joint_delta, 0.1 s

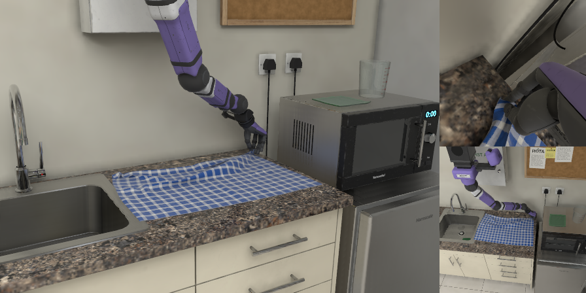R joints -33 24 48 14 -38 7, 516 285 925, -4 -1 -100, 97 23 -4, 0, tips 18 49 118, 23 61 122, 3 52 121, -12 50 120, -28 53 107. Torso joints 551. Base. Camera -479 -1159 1451, 48 83 -28, 87 -50 1

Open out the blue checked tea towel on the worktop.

R511526454489520501500t503528479i496472488m502493497r500500500l500500500 B500500500
